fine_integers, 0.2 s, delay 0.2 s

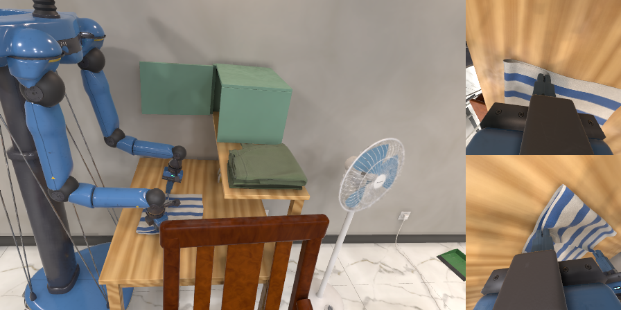R 394 -146 35, -2 34 -94, -64 72 27, 2. L 413 125 35, -22 -1 -98, 98 1 -22, 2. Base. Camera 528 -1119 932, 14 87 -47, 99 -10 10
39385,-14596,3522,-10213,28175,5038,187,41283,12484,3492,-20949,-21170,2397,183,0,0,0

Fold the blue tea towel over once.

40073,-14708,2630,-9688,28700,5305,0,41957,12503,2387,-20656,-20878,2908,49,2,-6,0
